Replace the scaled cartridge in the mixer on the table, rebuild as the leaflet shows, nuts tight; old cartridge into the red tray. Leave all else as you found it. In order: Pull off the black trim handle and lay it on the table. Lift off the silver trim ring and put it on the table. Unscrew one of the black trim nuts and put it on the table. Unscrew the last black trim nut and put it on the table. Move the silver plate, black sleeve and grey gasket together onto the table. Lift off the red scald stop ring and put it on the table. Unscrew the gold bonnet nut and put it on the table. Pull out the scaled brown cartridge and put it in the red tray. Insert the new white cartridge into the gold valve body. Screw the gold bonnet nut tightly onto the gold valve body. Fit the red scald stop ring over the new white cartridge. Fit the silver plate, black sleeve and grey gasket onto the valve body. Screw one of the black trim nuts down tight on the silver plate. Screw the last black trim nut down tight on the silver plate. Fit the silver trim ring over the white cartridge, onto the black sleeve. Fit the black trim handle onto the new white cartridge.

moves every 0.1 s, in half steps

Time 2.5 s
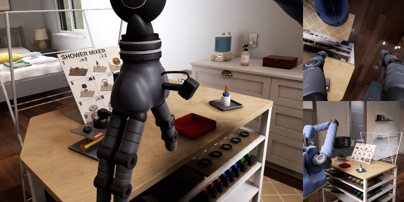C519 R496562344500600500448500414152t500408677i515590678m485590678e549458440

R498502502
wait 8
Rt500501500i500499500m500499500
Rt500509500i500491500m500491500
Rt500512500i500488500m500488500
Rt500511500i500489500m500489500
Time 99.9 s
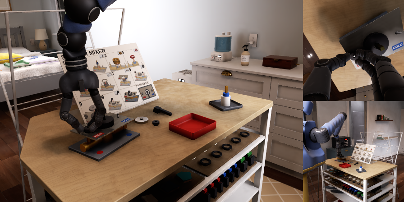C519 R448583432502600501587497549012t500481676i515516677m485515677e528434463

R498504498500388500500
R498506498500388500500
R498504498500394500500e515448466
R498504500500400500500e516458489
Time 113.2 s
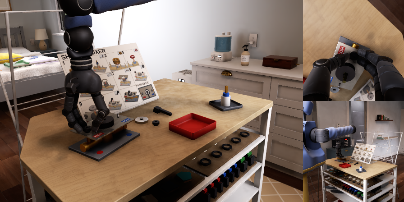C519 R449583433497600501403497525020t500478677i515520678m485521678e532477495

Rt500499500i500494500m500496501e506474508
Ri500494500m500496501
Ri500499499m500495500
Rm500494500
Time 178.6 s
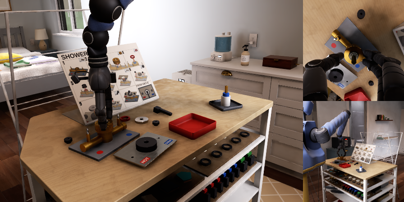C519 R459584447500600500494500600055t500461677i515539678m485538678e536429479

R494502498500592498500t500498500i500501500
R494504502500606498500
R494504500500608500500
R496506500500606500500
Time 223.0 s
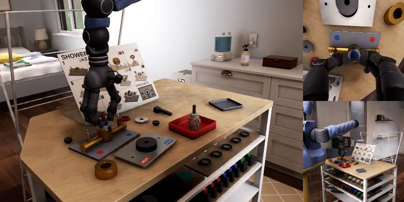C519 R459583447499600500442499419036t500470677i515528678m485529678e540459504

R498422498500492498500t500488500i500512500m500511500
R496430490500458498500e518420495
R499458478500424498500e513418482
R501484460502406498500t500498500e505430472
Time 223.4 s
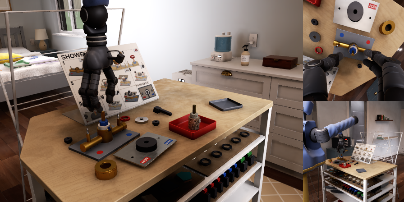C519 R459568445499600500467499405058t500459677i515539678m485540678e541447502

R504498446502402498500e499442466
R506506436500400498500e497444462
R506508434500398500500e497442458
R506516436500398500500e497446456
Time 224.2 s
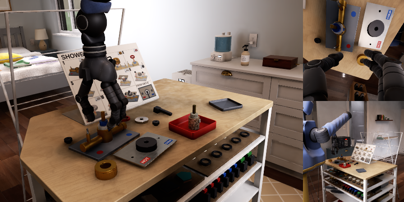C519 R463574420500600501592500462059t500459677i515540678m485540678e534434479

R504546448500398500500e492466444
R506546448500398500500e492464438
R506548448498396500500e492466434
R504548452498398500500
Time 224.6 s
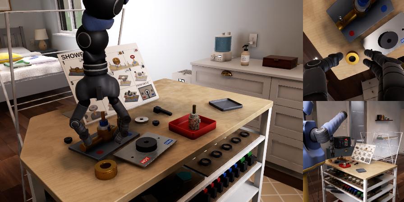C519 R465583409500600500593500536059t500459677i515540678m485540678e530432465

R502542454500406500500
R501534464500428500500e495492470
R501524476500450500500e498508506
R500514492498474500500e503502518
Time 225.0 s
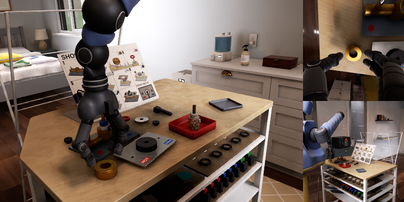C519 R466590402500600500561500580059t500459677i515540678m485540678e527435458

R498508498e508486508
R498504500e510478504
Re508478500
hold
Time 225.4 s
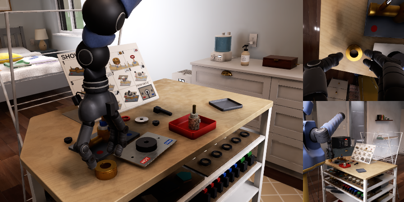C519 R466590401500600500557500582059t500459677i515540678m485540678e527436459

hold
R496520502e504502514
R496536502e497528526
R496542502e495540530
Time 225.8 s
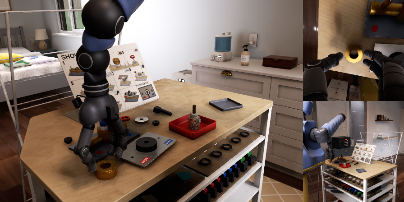C519 R466592401500600500558500582059t500459677i515540678m485540678e526441462

R496536500e497534526
R496524500502500500500e501514518
hold
hold
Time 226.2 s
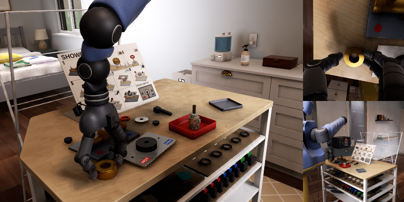C519 R465598401500600500558500582059t500459677i515540678m485540678e524449466

hold
Rt500504500i500496500m500496500
Rt500505500i500495500m500495500
Rt500505500
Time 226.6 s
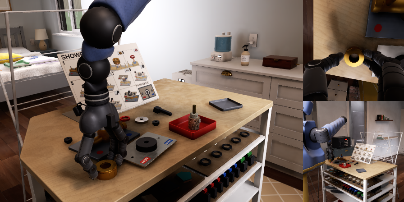C519 R466598401500600500558500582055t500461677i515538678m485538678e524449465

Rt500505500i500495500m500501500
Rt500499500i500495500m500501500
Rt500501500i500499500m500499500
Rt500508498i500495499m500492499
Rt500517496i500490498m500487498
Rt500521494i500485496m500484497
hold
Rt500521494i500484496m500483496
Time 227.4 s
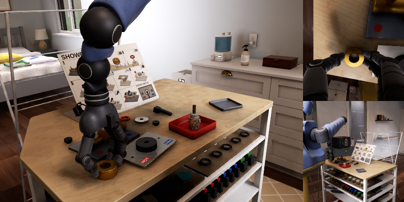C519 R465598401500600500558500582049t500464676i515534678m485537678e524449465

hold
Ri500485496
R498500500
R498486500500498500500e510480514
R496470504500492500500e515480531
R493458516500484500500e519464529
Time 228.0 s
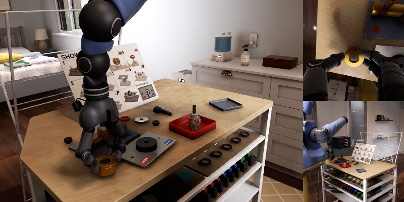C519 R465593402500600500554500584049t500464676i515534678m485537678e525449468

R493450530500476500500e525440523
R488444550500468498500e533420523
R486442566500462498500
R483438577500458498500
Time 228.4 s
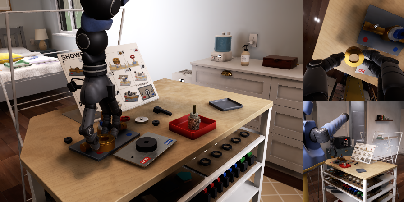C519 R464581413500600500532500595049t500464676i515534678m485537678e530439473

R483438583500458498500
R483440585500458498500
R481442585500456500500
R481456585500458500500e545442538
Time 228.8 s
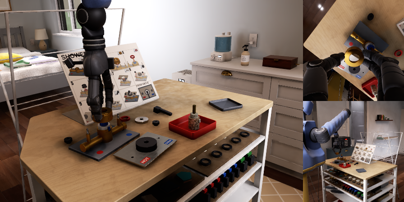C519 R460568431499600500501500600049t500464676i515534678m485537678e538426479

R481470583500462498500e538468547
R484488571500468498500e530488549
R486504554500474500500e525496543
R491526532502480500500e515500527
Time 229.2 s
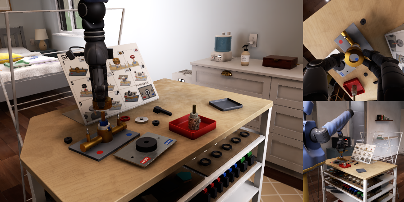C519 R458566445500600499478500598049t500464676i515534678m485537678e541427488

R494540514502484500500
R496552502
R496554500
R496550500
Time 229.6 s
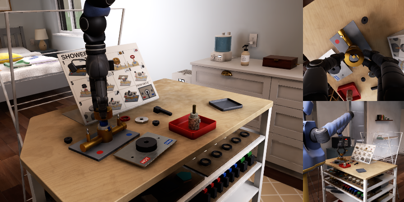C519 R458576446500600500473500596049t500464676i515534678m485537678e539433489

R496540500500500500500
R496522500
hold
hold
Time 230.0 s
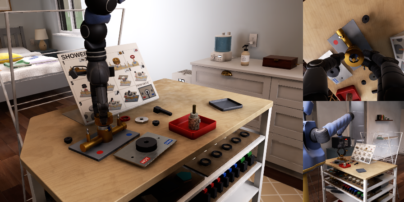C519 R458580446500600500473500596048t500464676i515534678m485537678e538437489

hold
hold
R496506500
R496510498
R496512498
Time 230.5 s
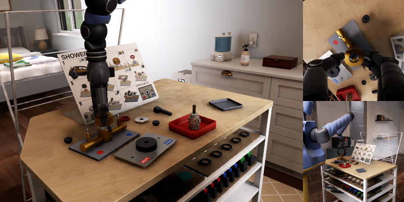C519 R458580446500600500473500596048t500464676i515534678m485537678e538437489

R496512498
R496512500
R498512500
R498512500
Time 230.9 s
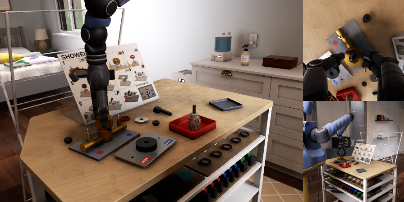C519 R458583446500600500473500596048t500464676i515534678m485537678e537438489

R496512500
R494512500
R496514500
R496514500
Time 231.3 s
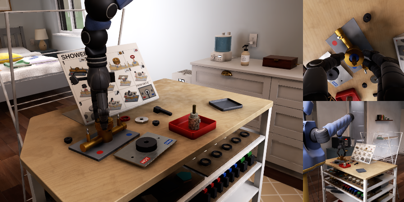C519 R458585446500600500473500596048t500464676i515534678m485537678e537440489

R496512500
R496510500
hold
hold
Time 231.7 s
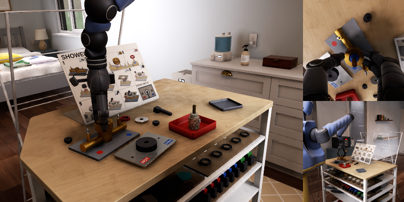C519 R458586446499600500473500596048t500464676i515534678m485537678e536441489

R498508502500544500500
R496508502500588500500
R496508504498606500500
R496508504498608500500e515520539
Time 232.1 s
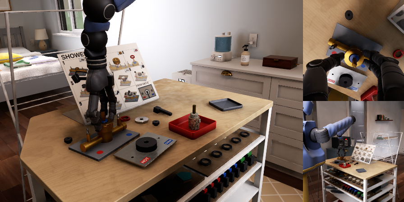C519 R457586447499600500532500595048t500464676i515533678m485536678e537447494

R496506504500608500500
R498508504500608500500
R498508504500608500500
R498508504500608500500
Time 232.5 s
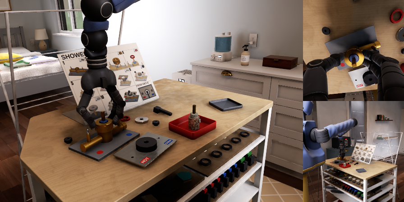C519 R458586447500600500590500545048t500464676i515533678m485536678e538455500

R498508502500608500500
R500506502500606500500e517522533
R500508502500604500500
R498508502500602500500e515516527
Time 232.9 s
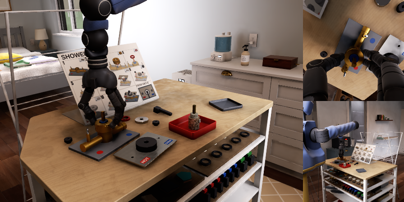C519 R458586448500600500595500470048t500464676i515533677m485536678e539464505

R500506502500602500500e515518527
R500508500500602500500
R498508500500604500500e513518522
R498506500500604500500e511516518
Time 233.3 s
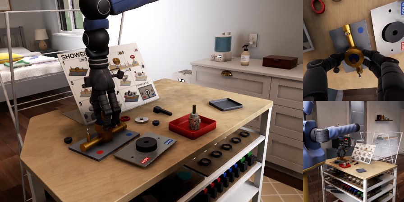C519 R459586448500600500557500418048t500464676i515534678m485537678e540472508

R498508498500604500500
R498508498500602500500
R498506498500602500500e511512516
R496506498500600500500
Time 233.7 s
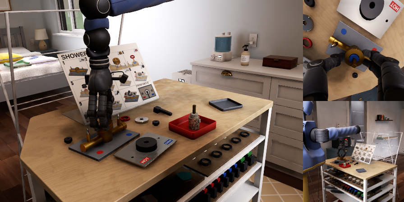C519 R459586447499600500477500403048t500465676i515534678m485537678e541478509

R496508498500598498500
R496506498500594498500
R496506498500592500500
R494508500500590500500e508474510
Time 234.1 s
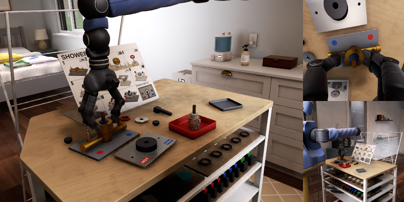C519 R459586446499600500421499439048t500465676i515534678m485537678e541484510

R494506500500590500500
R494506500500592500500
R492506500500590500500
R494508502500582500500
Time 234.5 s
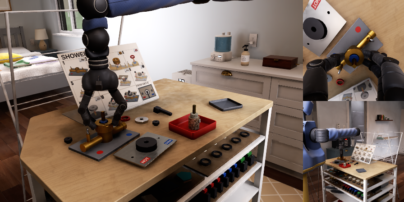C519 R459586446500600500400500499048t500465676i515534678m485537678e541485509

R494506502500550500500
Re504446506
hold
Re504440506
Re504440506
Re504440506
R496508504t500514497i500489498m500488498
R496508506t500504499i500497499m500496499
R496506508500496500500t500499500i500501500m500501500
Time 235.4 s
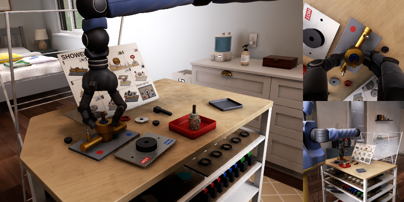C519 R459586446499600500401499514049t500464677i515534678m485537678e541487509

R496504508500488498500t500498500i500502500m500502500e506404506
R498500506500480498500t500497500i500503500m500504500e506406506
R498492502500470500500i500502500
R498498498500458500500i500502500m500501500
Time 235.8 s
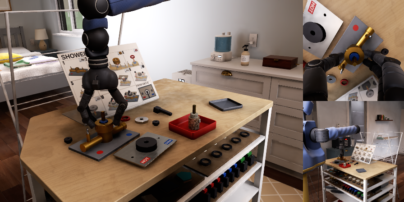C519 R459585447500600500400500500056t500460677i515538678m485540678e540477509

R494496500500432500500
R496502498500410498500
R496502498500398498500e508450504
R496502500500398500500
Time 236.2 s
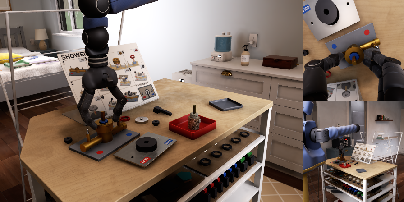C519 R459585447500600500412500452057t500460677i515539678m485540678e540472507

R494502500500398500500t500499500i500501500e508446502
R496504500500398500500
R494502500500398500500e506444496
R496506500502398500500
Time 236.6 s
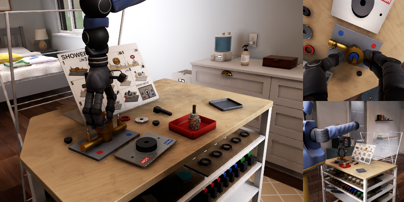C519 R459584447500600500478500402058t500459677i515540678m485540678e539464505

R494502500502398500500
R496504500500398498500e508438492
R496502498500398498500
R496504498500398500500
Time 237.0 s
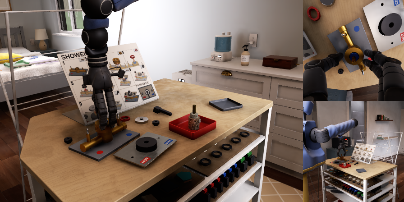C519 R458584447500600500551500414058t500459677i515540678m485540678e538456501

R496504498500396500500
R494504500500394500500e509432482
R496502498500394498500
R496502498500394500500
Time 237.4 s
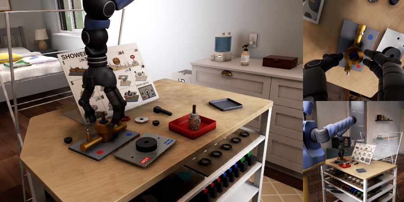C519 R458584447500600500597500474058t500459677i515540678m485540678e537447495

R496504498500392500500
R496504500500394500500e509432472
R496504500502394500500
R498502500500394500500
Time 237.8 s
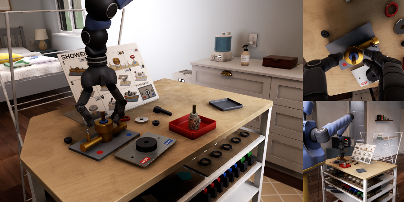C519 R458584447500600500586500550058t500459677i515540678m485540678e537438488

R498502500500392498500
R498504500500394498500
R496504498500394500500e510432454
R496504498500394500500
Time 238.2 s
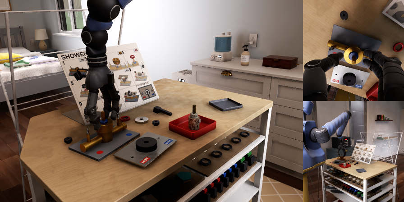C519 R458584447500600500525500597058t500459677i515540678m485540678e536430479

R496506500500408500500e511450470
R498514500500434500500e512480506
R496516502500462500500e513492524
hold
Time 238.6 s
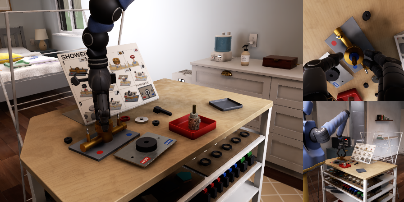C519 R459586446500600500474500597058t500459677i515540678m485540678e535429477

R496506502
R498504498500500500500
hold
hold
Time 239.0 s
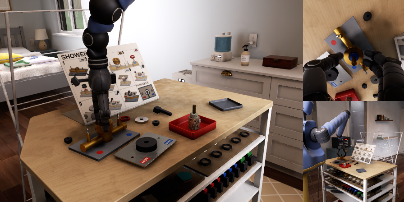C519 R459586447500600500473500596059t500459677i515540678m485540678e535430478

Rt500505500i500495500m500496500
R494506500e514482512
Rt500505500m500495500e513486516
Rt500499500i500500501m500496500
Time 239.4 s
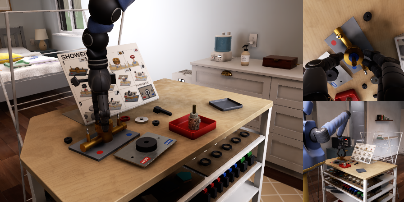C519 R458586447500600500473500596053t500461677i515537678m485537678e535431479

R496504500t500501500i500499500m500500501
Rt500509498i500494499m500495499
Rt500518496i500488497m500490498
Rt500522494i500485496m500485496
R496504500500524500500i500485496
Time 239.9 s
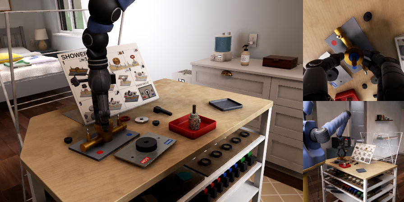C519 R458586446500600500474500597050t500463676i515535678m485535678e535431479

R496504500500566500500i500484496m500484496
R496506500500596500500
R496506500500606500500
R496506500500608500500
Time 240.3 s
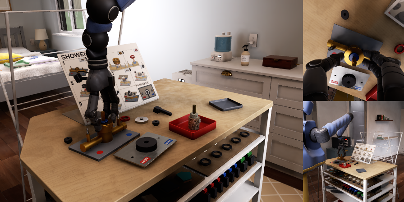C519 R458586446499600500532500595049t500463676i515535678m485535678e536438487

R496506498500608500500e517518543
R496506498500606500500
R496506500500608500500
R496506500498608500500e515522539
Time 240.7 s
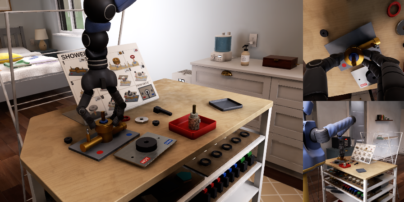C519 R458586447499600500594500534049t500463676i515535678m485535678e537447495

R496506500498606500500
R496506500500606500500
R496506500500608500500
R496506500500606500500e513520528
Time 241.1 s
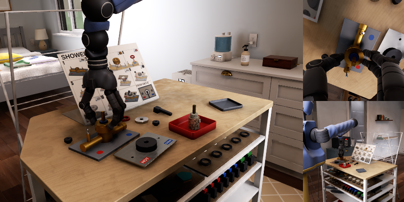C519 R458586447499600500591501458049t500463676i515535678m485535678e538457501

R498506500500604500500
R498506500500604500500
R498506500500602500500e513516524
R498504500500602500500
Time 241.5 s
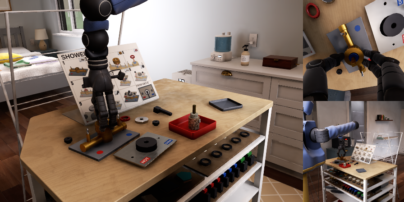C519 R458586447499600500537501407049t500463676i515535678m485535678e539464504

R498506500500602500500
R498506500498602500500
R498506500498602500500e513520522
R498506500500602498500
